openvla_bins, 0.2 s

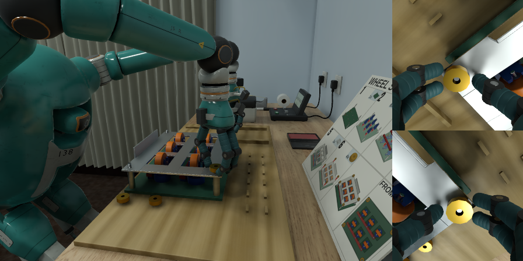R 43 76 565, 3 96 28, 63 20 -75, 32, tips 0 -25 145, 12 24 147, -12 24 146. L 103 -6 824, 5 96 28, -81 20 -55, 31, tips 0 25 145, 12 -24 146, -12 -24 146. Base. Camera 1083, -4 -96 -29

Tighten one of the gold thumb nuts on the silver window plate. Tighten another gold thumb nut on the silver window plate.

128 128 128 127 40 102 66 128 128 128 128 128 128 128 128 128 128 128 128 124 40 103 65 128 129 128 128 128 128 128 128 128 128 128 128
